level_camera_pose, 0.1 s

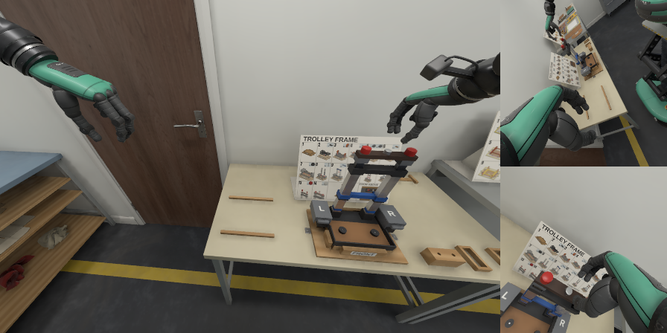R 392 205 396, 1 100 7, 10 -7 99, 33, tips 15 23 124, 23 71 125, 7 71 125, -10 40 66, -21 39 60. L -300 164 319, 0 100 0, -100 0 -8, 38, tips 15 -20 125, 24 -73 125, 7 -74 126, -10 -40 66, -21 -39 60. Base. Head 5 35. Camera 1375, 0 62 79, 100 1 0
R598551349501600507510493599033t500500500i500500500m500500500r500500500l500500500 L425541330500600500400500492038t500500500i500500500m500500500r500500500l500500500 B500500500 E500500

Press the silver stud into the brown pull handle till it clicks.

R598542349501600507510493599059t500486500i500513500m500513500r500500499 Lt500501500r500500499
